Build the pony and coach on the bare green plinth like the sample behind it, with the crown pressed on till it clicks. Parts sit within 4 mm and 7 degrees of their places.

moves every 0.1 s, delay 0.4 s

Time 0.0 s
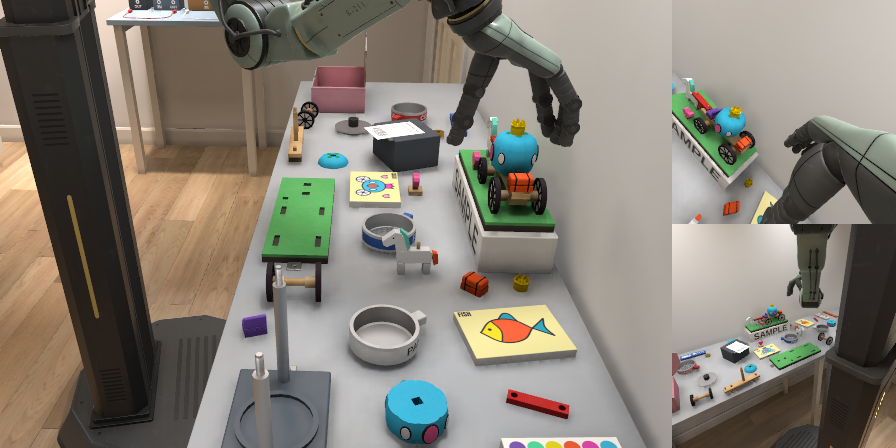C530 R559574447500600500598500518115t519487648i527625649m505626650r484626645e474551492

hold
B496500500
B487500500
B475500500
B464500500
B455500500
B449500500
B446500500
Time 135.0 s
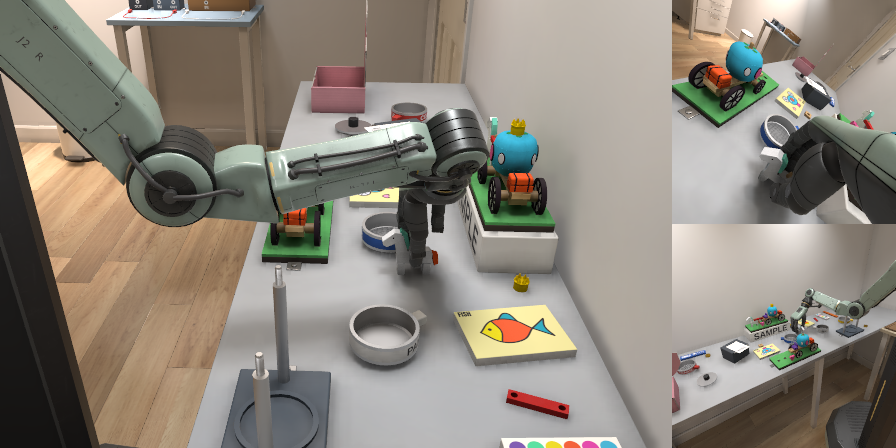C530 R533629460500600500499500600026t519534649i530579650m508579650r487548579e454577418

Rt500505500i500493500m500495500
Rt500505500i500493500m500494500
Rt500504500i500493500m500494500
Rt500504500i500493500m500494500
Rt500504500i500493499m500494500
Rt500502499i500497499m500499499
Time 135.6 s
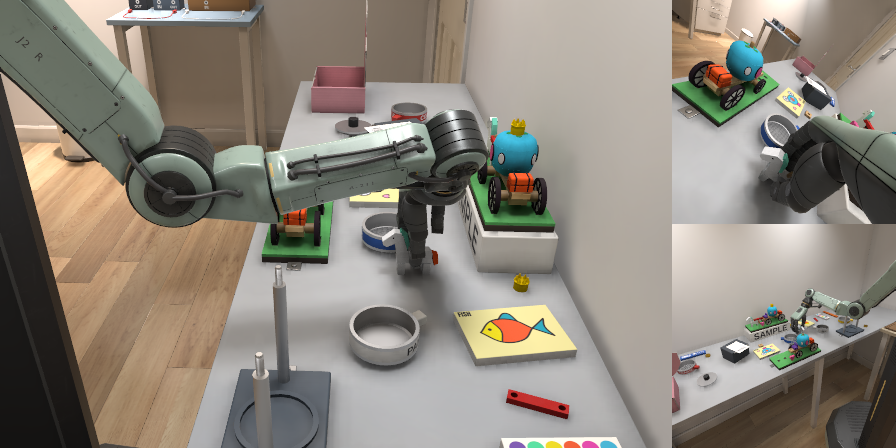C530 R533629460500600500499500600020t519537649i530575651m508576650r487548579e454577418

Rt501507498i499497498m500498498r500500499
Rt501511497i499496498m499497498r500500496
hold
R500495499t501510497i499494498m500496498r500500496
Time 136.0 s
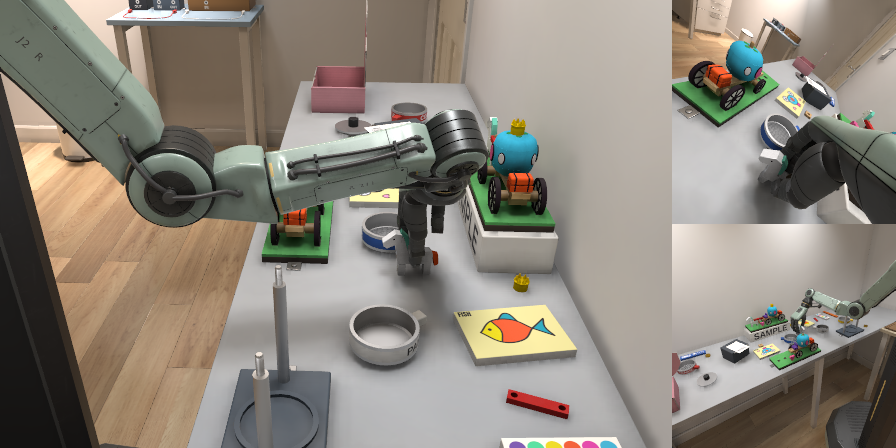C530 R533629460500600500499500600011t519539649i531569651m508570651r487548579e454577418

R500486499r500500497
R499475503500502500500r500500497
R497466509500506500500r500501497
R496468521500511500500
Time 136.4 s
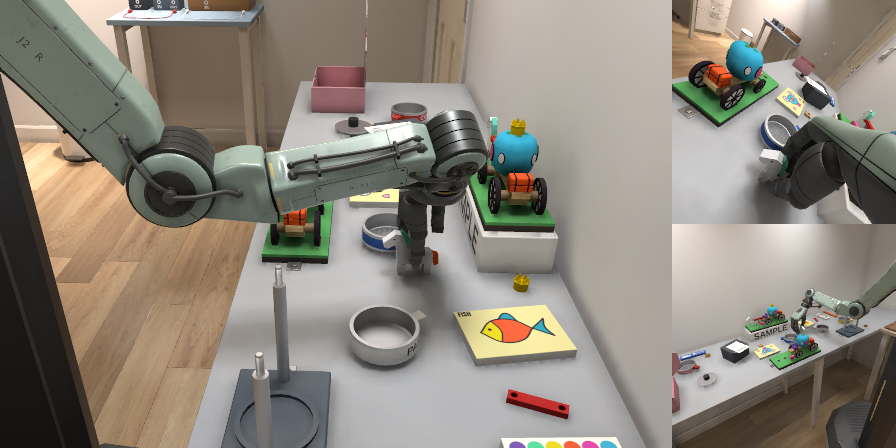C530 R533629460500600500499500600010t519540649i531568650m508570650r487548577e454578418

R496478535500516500500r500501497
R497489546500521500500
R497496551500525500500r500501497
R495500551500527500500
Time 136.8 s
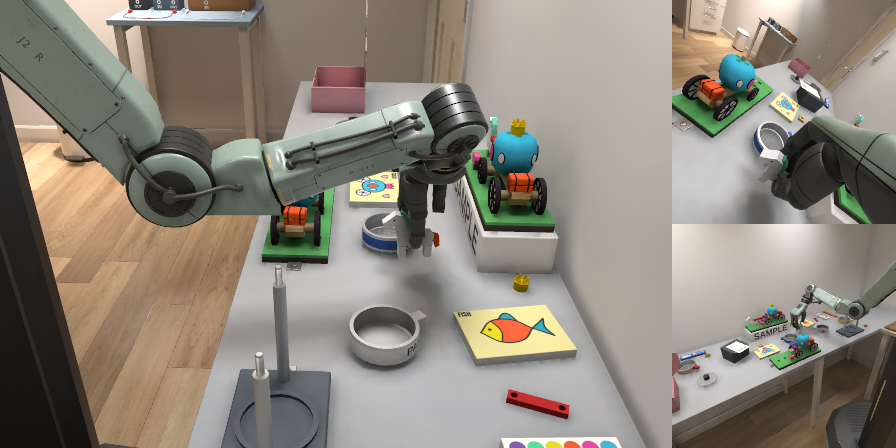C530 R533619461500600500503500600010t519540649i531568650m509570650r487549572e453578419

R491502549500528500500
R486502545501528499500r500501499
R482501541501527499500
R478502538500526499500
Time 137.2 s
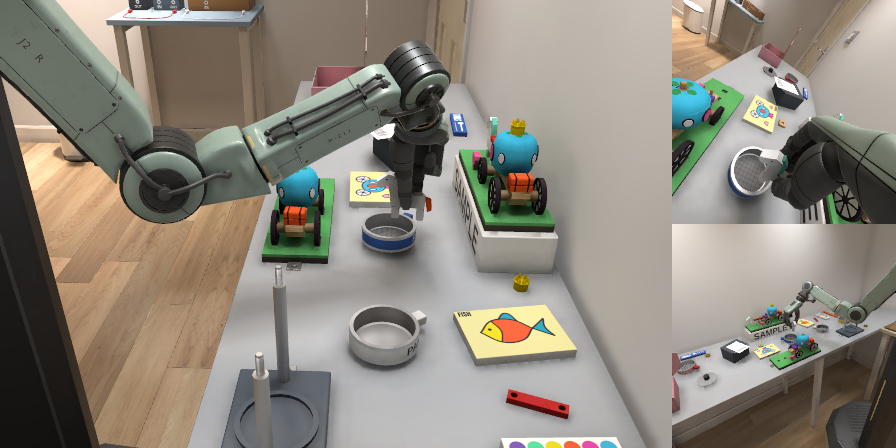C530 R531613480500600499533501594010t519540649i531568650m509570650r487550569e448580426

R474502535500526499500
R470502533500526499500
R466501531500526500500
R462501530500526500500
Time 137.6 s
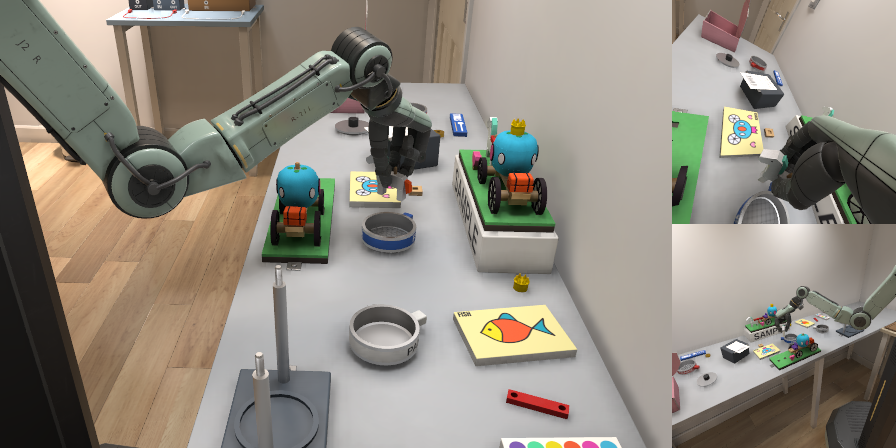C530 R526613500499600500569501572010t519540648i531568650m509570650r487551567e438583434

R459502527500525500500
R455503524500524500500
R458508520500521500500
R464513517500517500500
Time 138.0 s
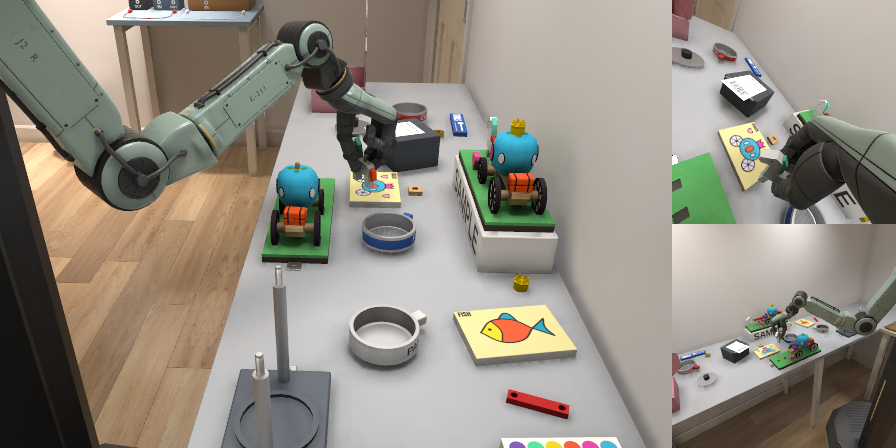C530 R513614515500600500592500540010t519540649i531568650m509570650r487551567e429585441

R477517512500510501500t502510497
R490519506500504501500
R498515502
hold
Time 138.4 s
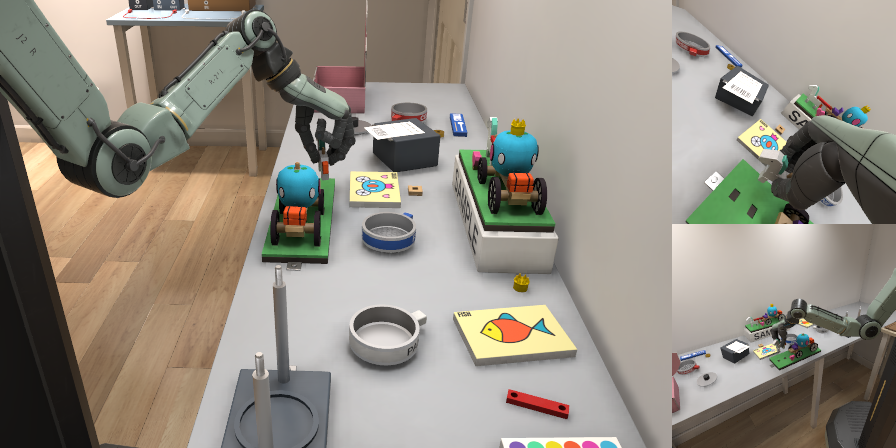C530 R496615524501600500600499508010t519540648i531568650m509570650r487551567e421584449

hold
hold
hold
R500501499500501500500
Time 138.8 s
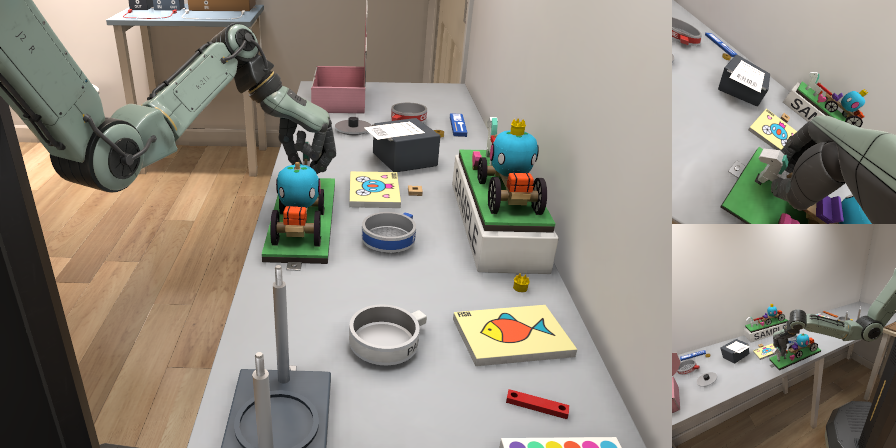C530 R488623529500600500600500495010t519540648i531568650m509570650r487551567e419584451

R500502499500503500500
R499502499500504500500
R499502500501503500500
R499505500
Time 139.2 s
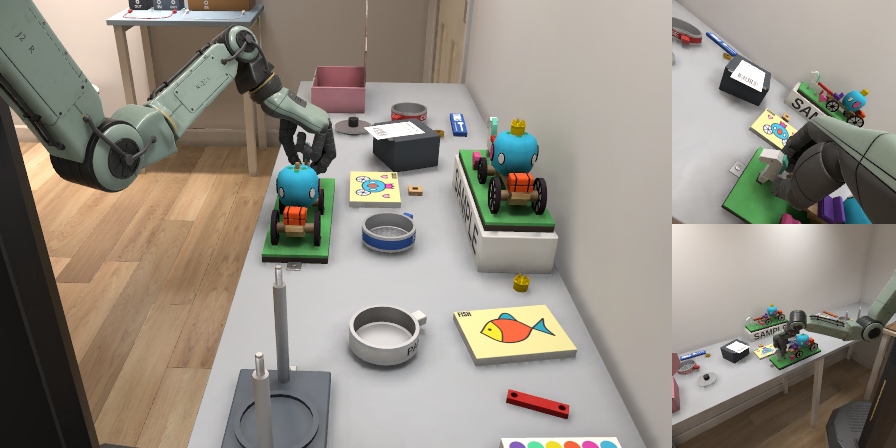C530 R488623529500600500600500495010t519540648i531568650m509570650r487551567e419584451

R500507500500501500500
R500505500
hold
hold
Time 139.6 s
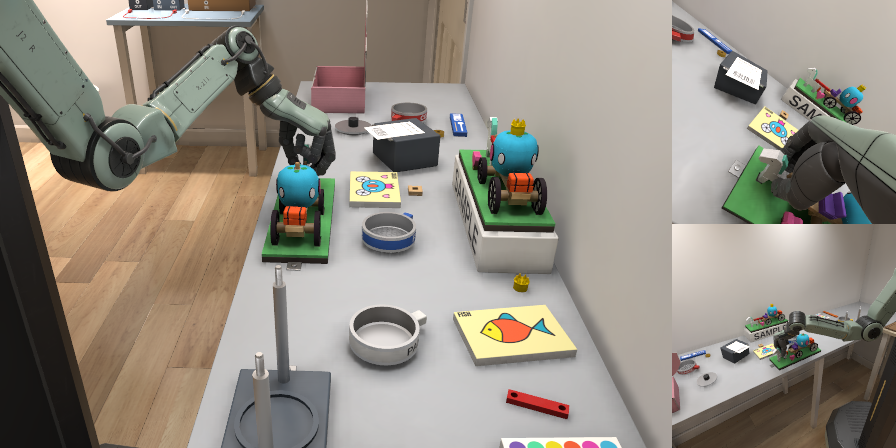C530 R488624528500600500600500491010t519540648i531568650m509570650r487551567e419584451

Rt502507498i499496499m499497499
Rt501502500i500498500m500499500
Rt500499500i500501500m500501500
hold
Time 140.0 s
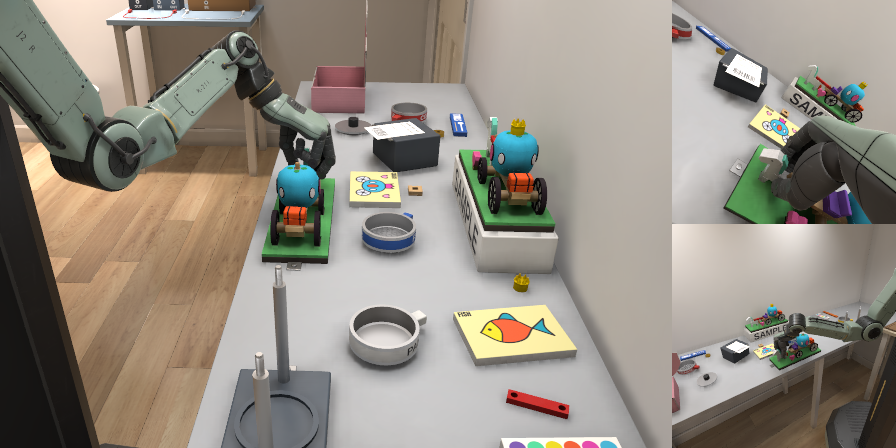C530 R488626529500600500599500490010t519540648i531568650m509570650r487551567e419584451

Rm500501500
Rt500499500i500501500m500501500
Rt500497500i500503500m500503500
Rt500494500i500508500m500506500r500499504
Rt500496500m500505500r500497507
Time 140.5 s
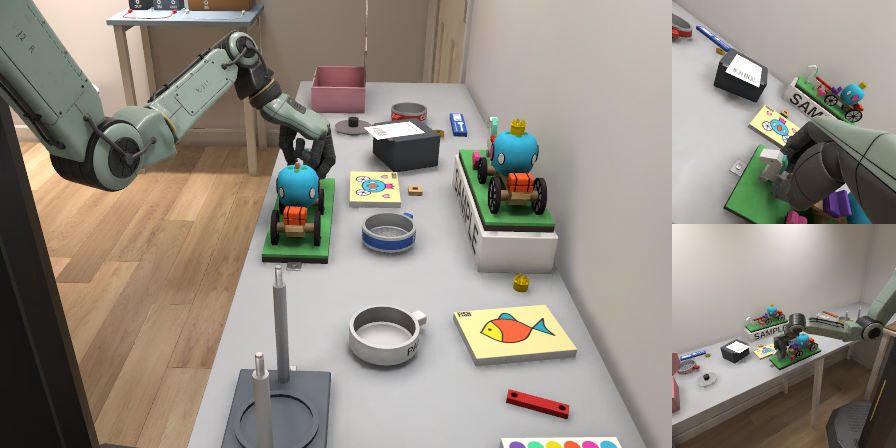C530 R488626528500600500599500490013t519539649i531570651m509571650r487551567e418584451

Rt500499500r500497508
R500499500t500501500i500501499r500499507
R500493500r500500505
R500486500r500500503
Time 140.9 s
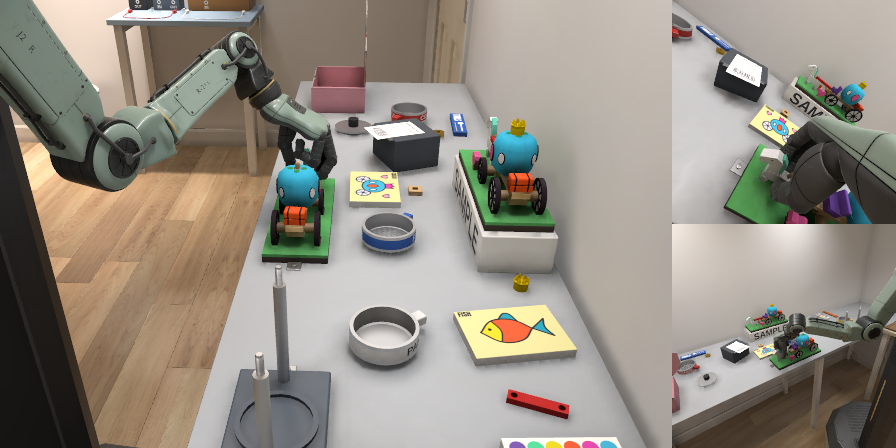C530 R488626528500600500599500490022t519534649i531575650m509576650r487550570e418584451

R500478500r500500502
R500472500
R500475500
R500483500
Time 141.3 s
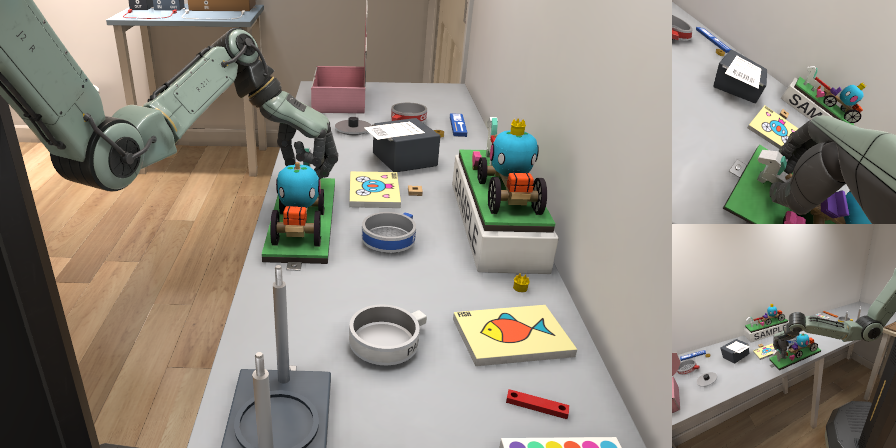C530 R488624529500600500599500490024t519535649i531577650m509577650r487548578e419584452

R500491500
hold
hold
hold
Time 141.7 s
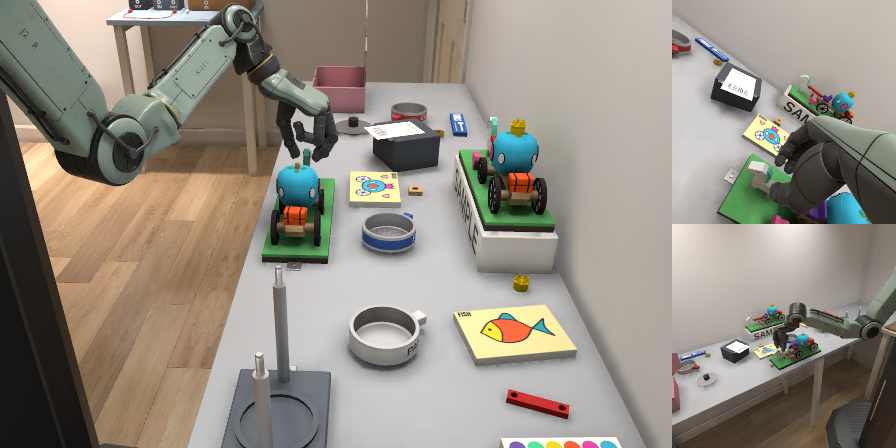C530 R488614529500600501599500490024t519535649i531577650m509577650r487548580e420583453

Rt500499500i500502501m500499499
Rt500489502i499514503m499491493
Rt499472503i497531503m498478473
Rt500461500i494538499m499477455
Rt501467497i492530496m501488453
Rt501479496i493517496m501497473
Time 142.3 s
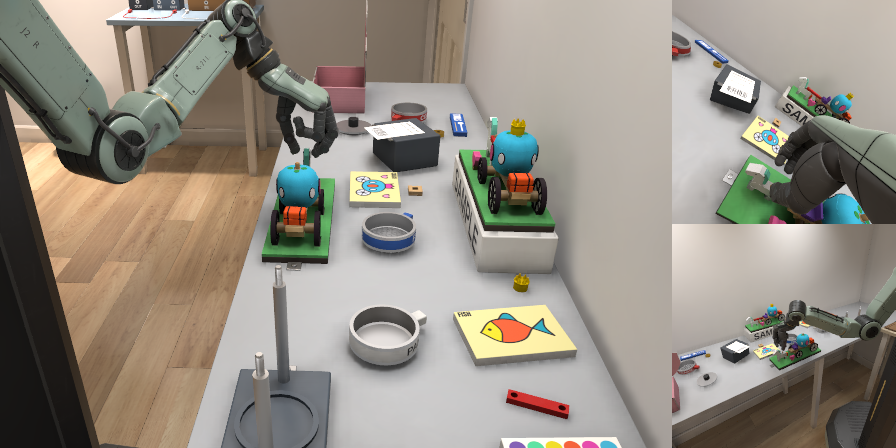C530 R488612529500600500599500490025t519534649i531579650m508576649r487548580e420582454

Ri495507498m501499490
Rm500500496
hold
R500495499t500504501i499497501m500501498
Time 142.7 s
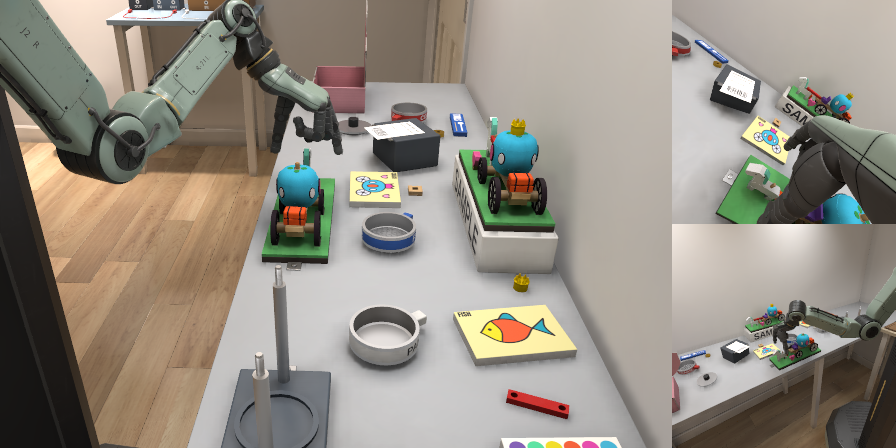C530 R488613529500600500599500490070t519496650i525619651m507552602r487548580e420582454

R500485499t500508501i499494502
R503474495500499500500t500510501i500490502
R507466488499496500500t500510500i500489501
R513469477498494500500t500510500i500490500
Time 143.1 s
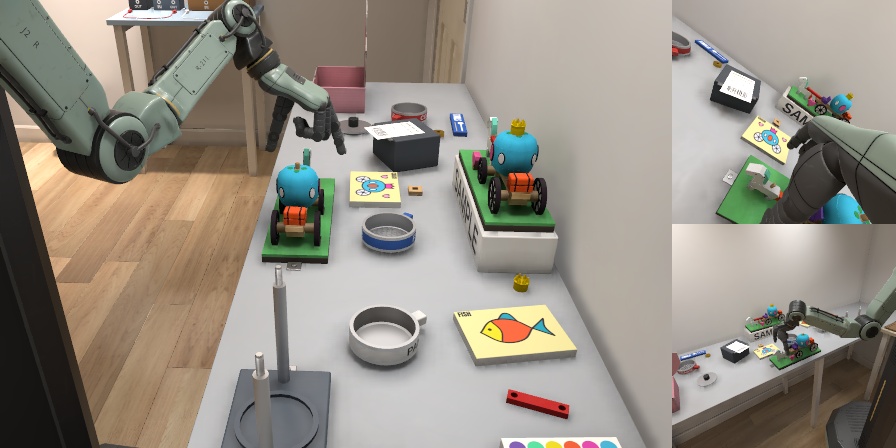C530 R488612528500600500599500490083t520487647i520625648m508552590r487548580e420582454

R519480465498492500500t500510500i500491499
R523492457498491500500t500510499i500491499
R525501454498490500500t500510494i500491494
R525506455497489500500t501511486i501490488
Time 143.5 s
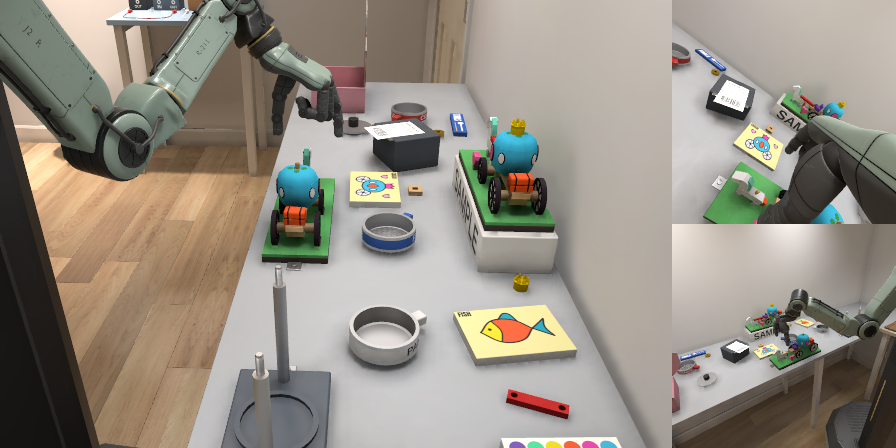C530 R490600525501600500600499494063t520500649i520612651m508552590r487548580e421581455

R524508455497489500500t502510483i502491484
R524509456498489499500i502491487
R524509455498488499500t501506493i502492493
R524509455497487499500t500508497i501491497
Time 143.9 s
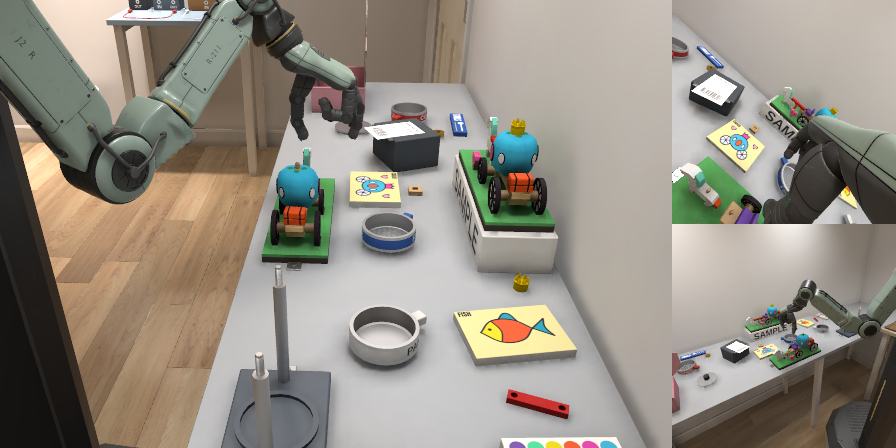C530 R500598506500600497600500508042t520514645i520598646m508552590r487548580e424585445

R524508455497487499500t500510498
R524509455497487499500t500508500i500495500
R524509455497486498500t500502500i500496500
R524509455497486498500
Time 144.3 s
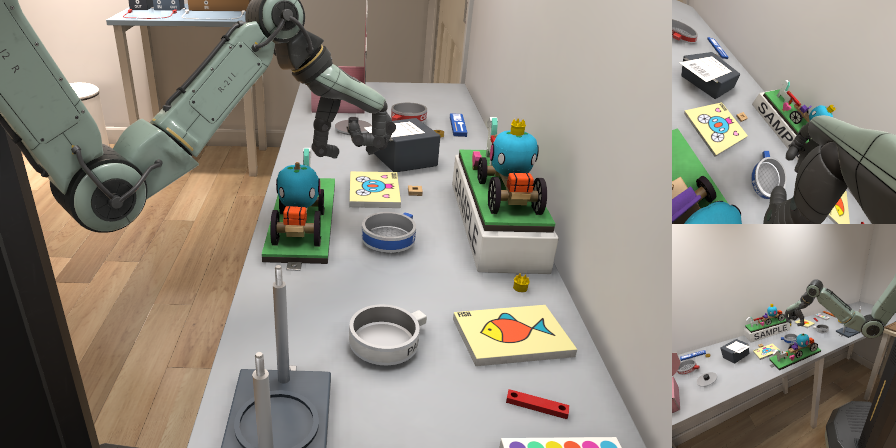C530 R511601486502600494596500527026t522524629i523586631m508552590r487548580e424589433

R524508455497486498500t500501500
R524508455497486498500t500499500
R524508455497487498500t501502499i501496499m500500498r500500499
R524508455498487498500t500501500i500500501m500500499r500500501
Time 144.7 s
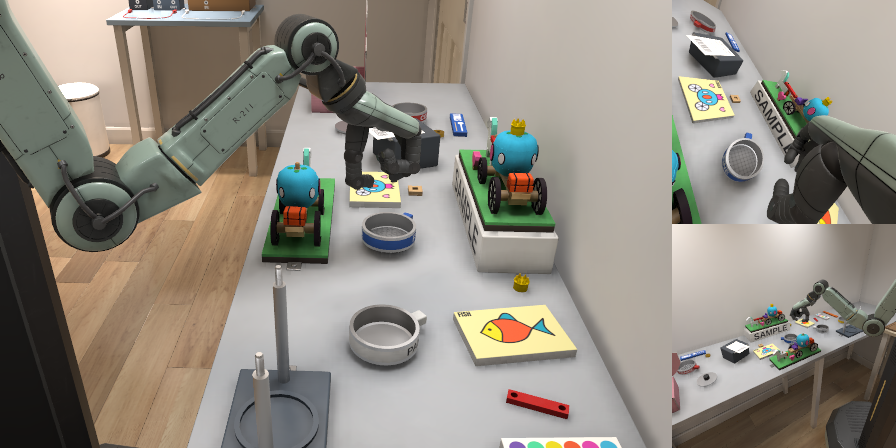C530 R522605466505599490588500547015t522532629i523579630m508552590r487548580e425590424

R524508455498487498500t500502500i500499500r500500501
R524508455498487498500i500502500m500500501
R523509455498487498500i500501500
R524508455498487498500r500500499
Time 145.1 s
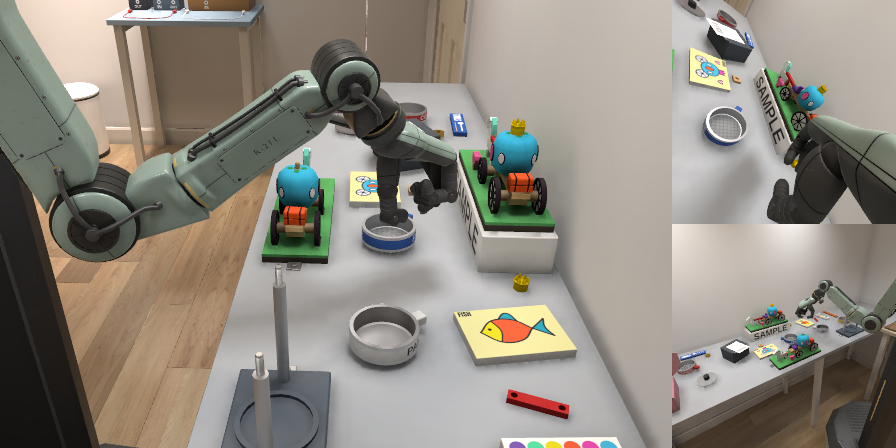C530 R531609448510599488578500562014t522532629i523578630m508552589r487548579e430589417

R524508455498488498500
R524508454498489498500
R523508454498489498500
R524508455498490497500
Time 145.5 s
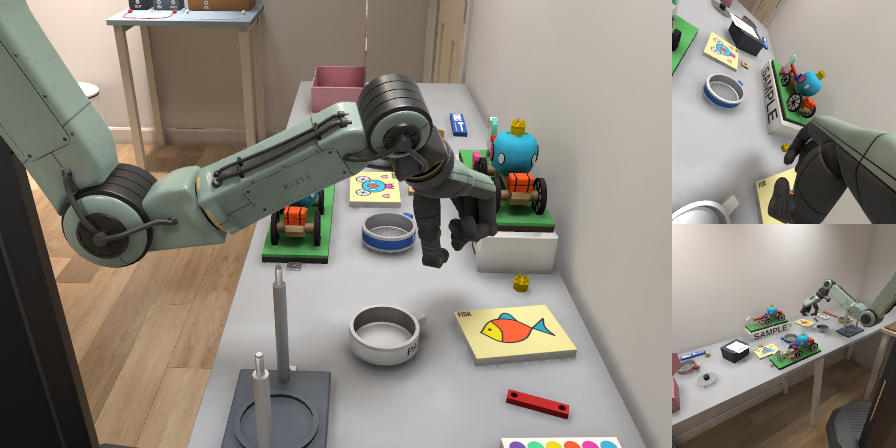C530 R543613426516598488562500578012t522534629i524578630m508552589r487548580e438586410

R524509455499491497500
R522512458499492498500
R520517463499494499500
R514520473499497499500
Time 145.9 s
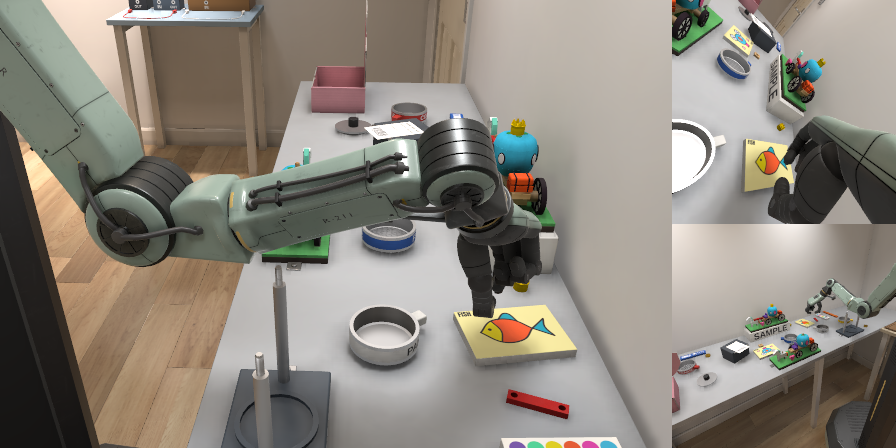C530 R554617406520597489547500588012t522534629i524578631m508552590r487548579e449580401

R506521487
R501516497
R500507500
hold
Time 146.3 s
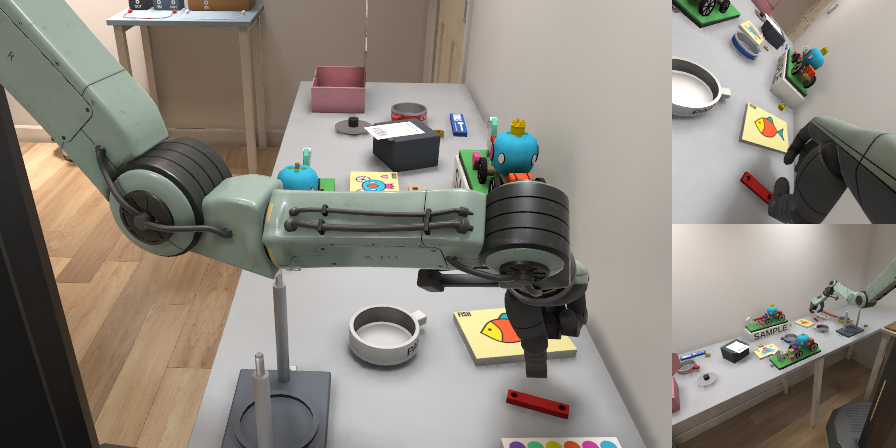C530 R564623388524597491537500593012t522534629i524578631m508552590r487548579e461570391

hold
hold
R501508500
R501515500
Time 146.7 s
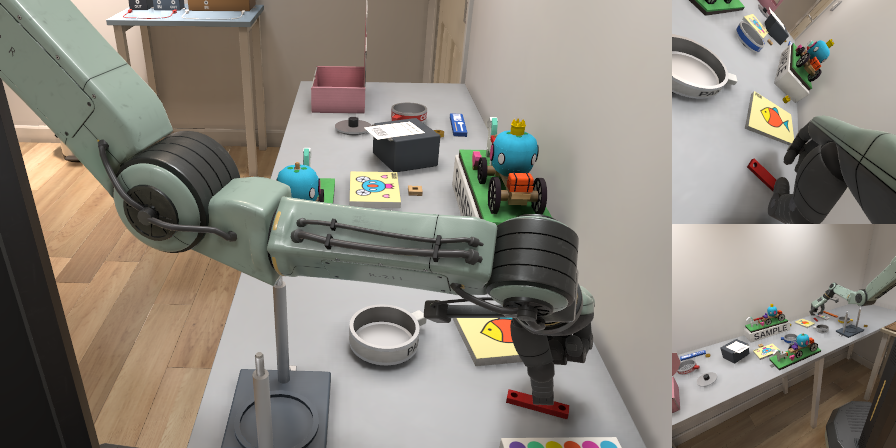C530 R565629386524597490537500593012t522534629i524578631m508552590r487548579e463568389

R501521500
R501522499
R500519500
R500513500
R500506500
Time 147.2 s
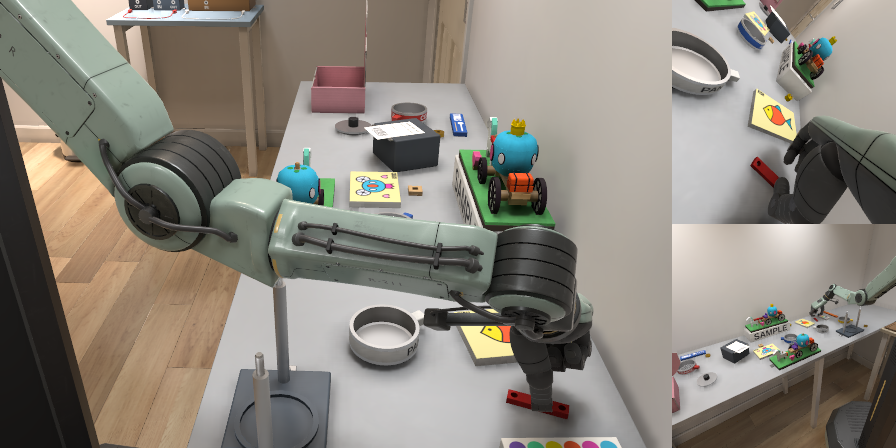C530 R565632386524597490537500593012t522534629i524578631m508552590r487548579e463568389

hold
hold
Rt500503500i500498501
Rt500505500i500496501
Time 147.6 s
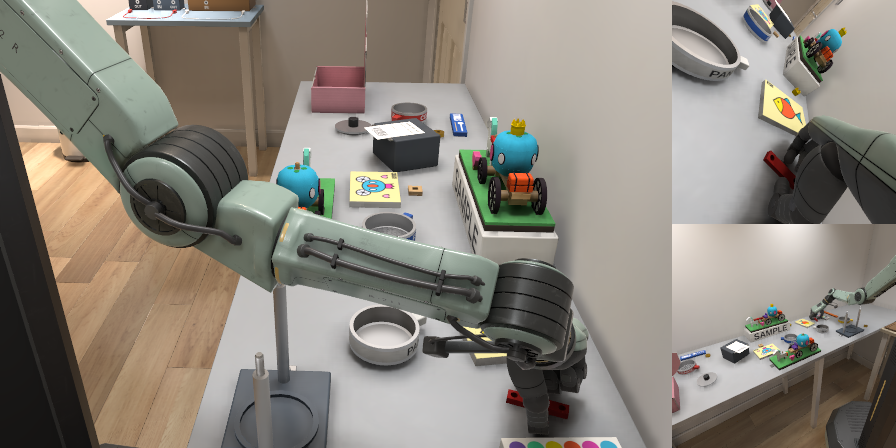C530 R565640386524597490537500593012t522534629i524578630m508552590r487548579e465566388

hold
Ri500496501
Ri500496501
Rt500501500i501496501
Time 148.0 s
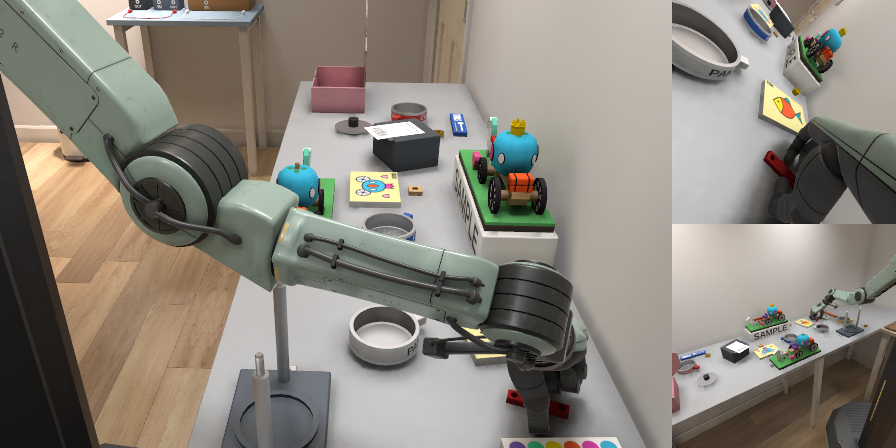C530 R566640386524596491537500593011t522535629i524578630m508552590r487548579e465566388

Rt500502500i501496501
Rt500499500i500499500
Rt500501499i500498499m500500498r500500498
Rt500503498i500497498m500499496r500500496
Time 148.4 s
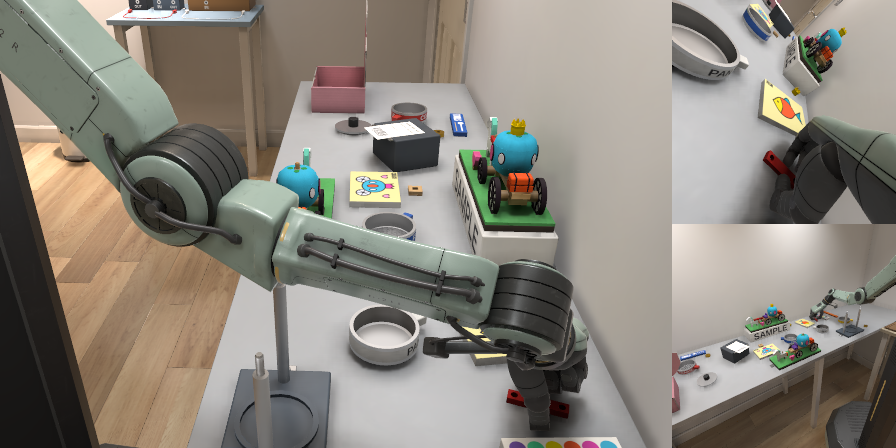C530 R566640386525596490537500593004t522539629i524572630m508552590r487548579e465566388

R499497499
R499487500t501504498m500500496r500500496
R499474502t501503499m500500496r500500497
R497463506500501500500t500502500i500498500m500500496r500500497
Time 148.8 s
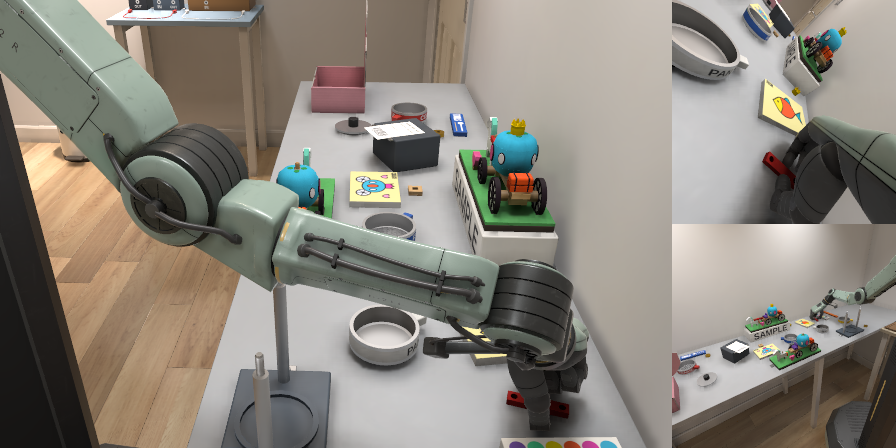C530 R566640386525596490537500593004t522539628i524571630m508552588r487548578e465566388

R494460512500503500500m500500497r500501498
R490466522500506501500m500501498
R488474532500507501500r500501499
R486480540500508500500t501503499i501496499m500501498r500501498
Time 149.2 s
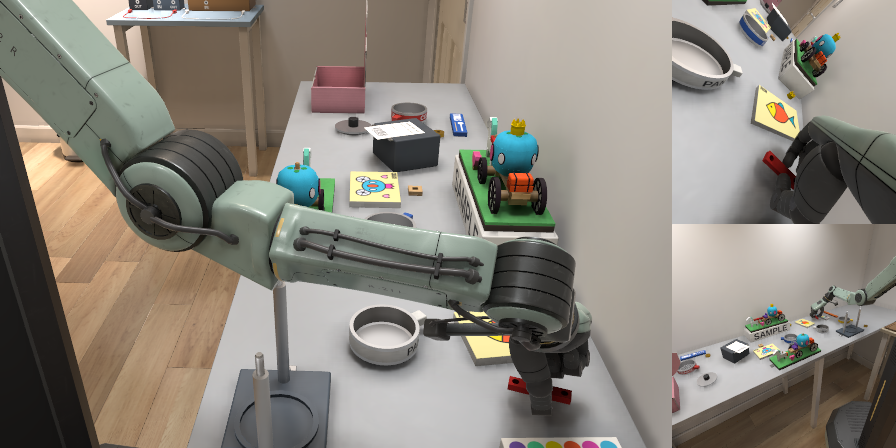C530 R565632387524596490538500593003t523540628i524571630m508552583r487548573e463568389

R483486546500510500500t501504498m500501498
R481490549500511501500i501496498m500501497r500501498
R481492550501511500500t500505498i500495498r500501498
R480493549501512500500m500501498
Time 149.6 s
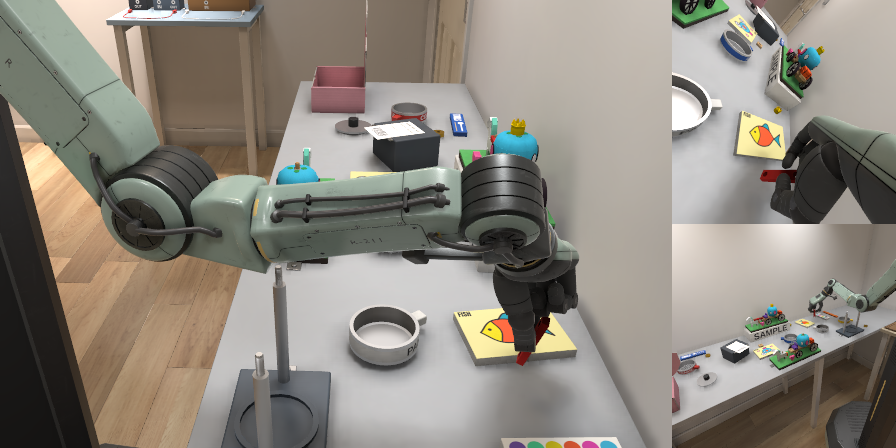C530 R561618398523596488546500589002t522540628i524570630m508552580r487550571e457574395

R479495548500512500500
R478495548500512500500
R477494548500513500500
R476494547500514500500
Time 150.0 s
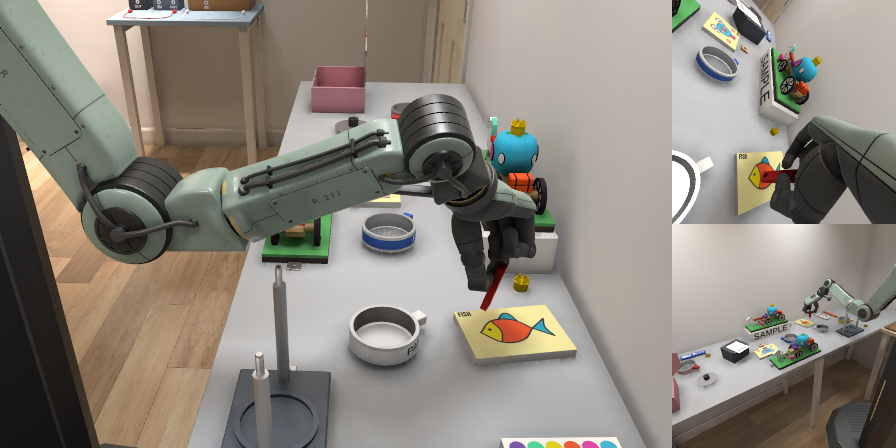C530 R552614419521597484560500580003t522540629i524570631m508554577r487551569e446582406

R476495546501514500500
R475495546501513500500
R474494545500513501500
R473494545500514501500
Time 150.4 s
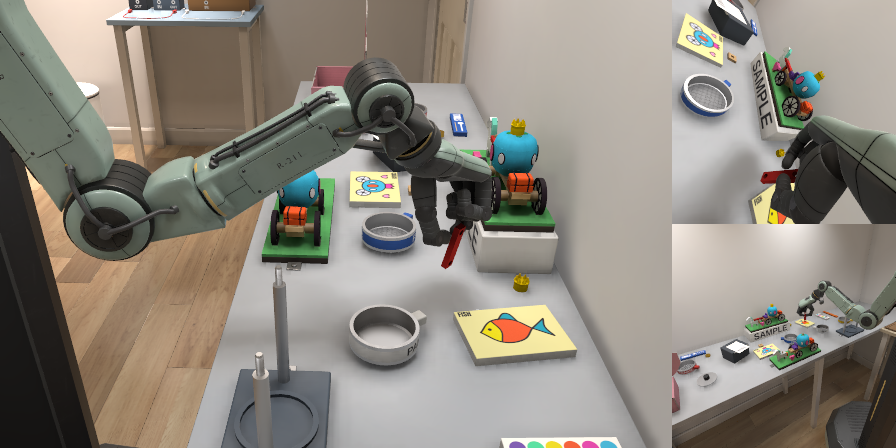C530 R544611437518596480573500568003t522540629i524570631m508554576r487551568e435587415

R473494545500514500500
R472495545500514500500
R472494544500513500500
R471494543500513501500
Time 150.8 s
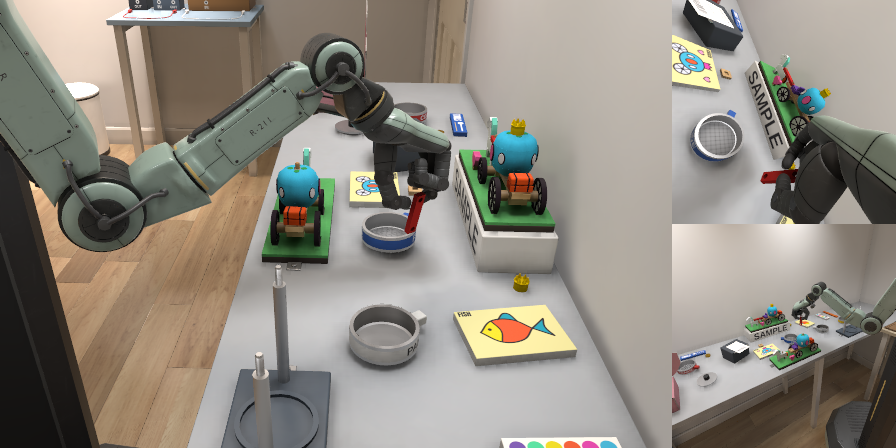C530 R531608460513597477587500549003t522540629i524570631m508554576r487551568e429589423

R470494542500513501500
R470494542501512500500
R468495541500512501500
R467495540500511501500
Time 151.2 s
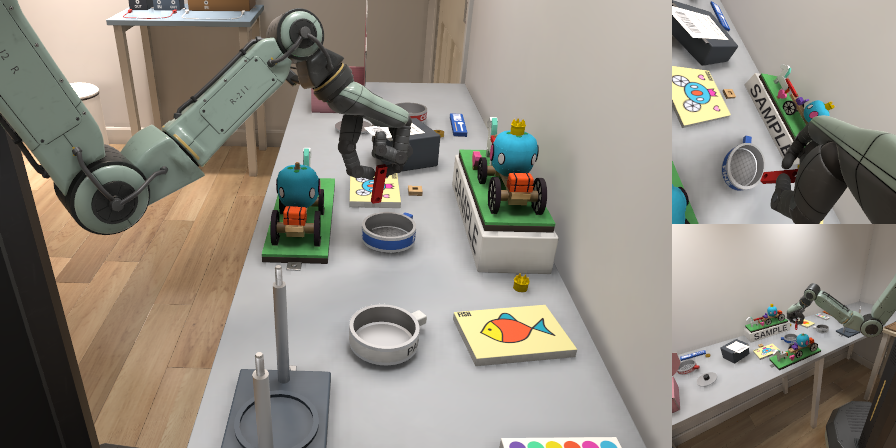C530 R518606479508596475596500529003t522540629i524570631m508554576r487551568e426588431

R467497540500510500500
R467504539500510501500
R469511536500509501500
R477524528500507501500
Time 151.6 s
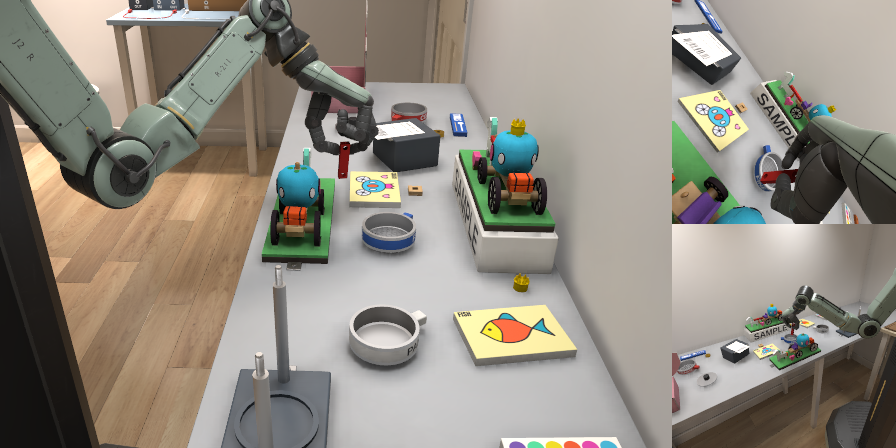C530 R506604495504596474599500513003t522540629i524570631m508554576r487551568e425585443

R485536519501506500500
R493535510
R498526503
R500514500
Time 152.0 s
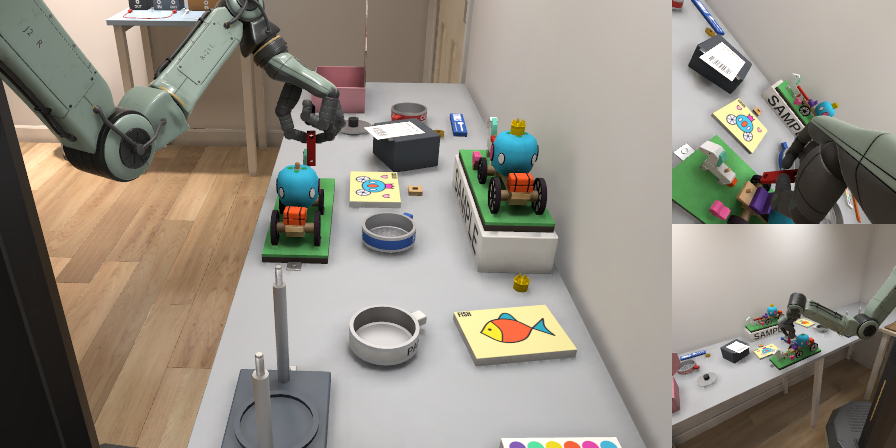C530 R490607514499596474600500496003t522540629i524570631m508554576r487551568e422581455

R500507500500500501500
Rt502504499r500501499
Rt501503499i500497498m500499501r500500501
R500499500i501496498m500499502r500499502
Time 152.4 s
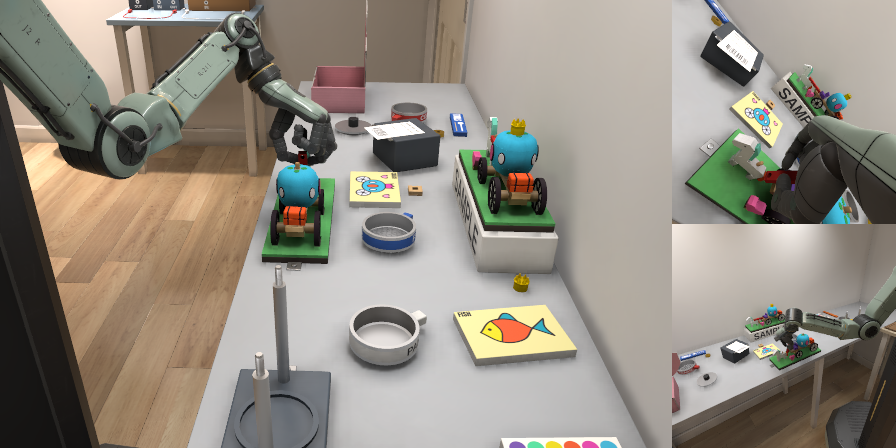C530 R487619518498597474600499492003t521540629i524570631m508554576r487551568e420581456

R500495499t500504499m500499502
R500489500t500503499i500498500
R501482501t500501501i500500502m500499512r500498510
R502478503501500500500t500503501i500497501
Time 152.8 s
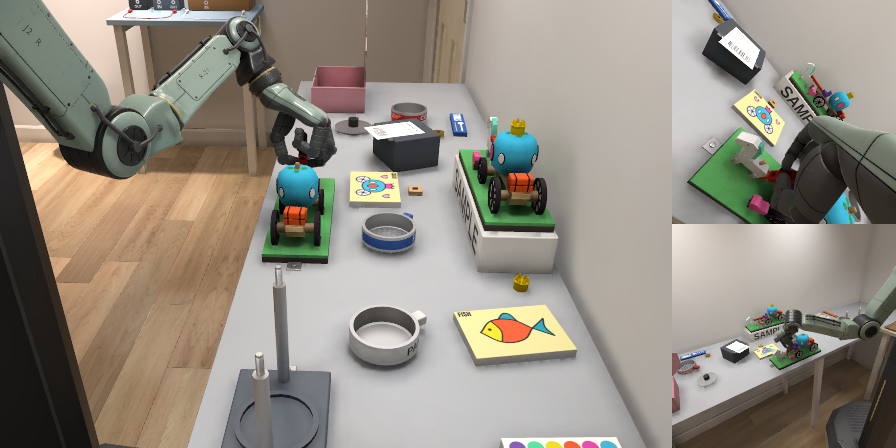C530 R487621518498596474600500492001t522541629i524568630m508554576r487552568e420581456

R510482515503500500500t500503501i500497501
R517490526505499500500t500504500
R513496520504499500500t499500500i500499500
Rt500502498i501497498m500500499r500500499
